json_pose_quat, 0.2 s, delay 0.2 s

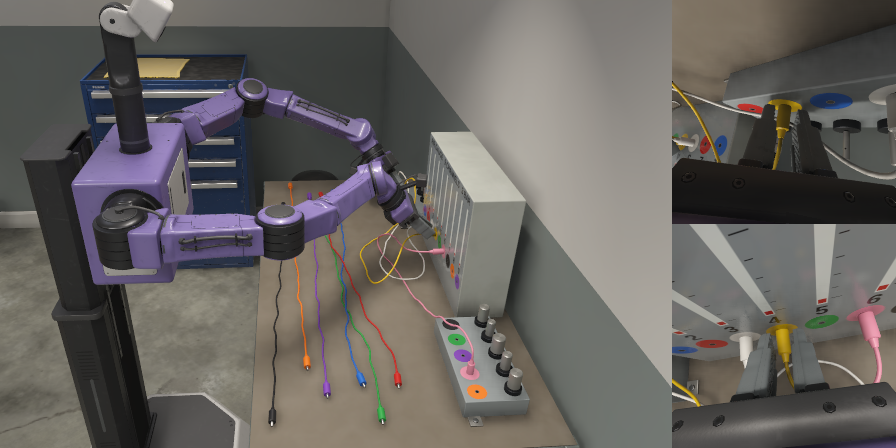R 723 37 950, 71 7 -70, 0 -100 -9, 20. L 705 313 914, 54 -46 -71, 64 77 -1, 20. Base. Camera 382 -1207 1684, 8 87 -50, 100 -8 2
{"right": {"position": [0.723, 0.037, 0.950], "rotation": [0.042, -0.923, 0.015, -0.382], "gripper": 0.020}, "left": {"position": [0.705, 0.313, 0.914], "rotation": [0.357, 0.314, 0.870, -0.133], "gripper": 0.020}, "base": [0.000, 0.000, 0.000]}

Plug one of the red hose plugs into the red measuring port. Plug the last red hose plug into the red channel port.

{"right": {"position": [0.680, 0.018, 0.998], "rotation": [0.020, -0.923, 0.060, -0.380], "gripper": 0.023}, "left": {"position": [0.674, 0.330, 0.970], "rotation": [0.318, 0.344, 0.877, -0.105]}}
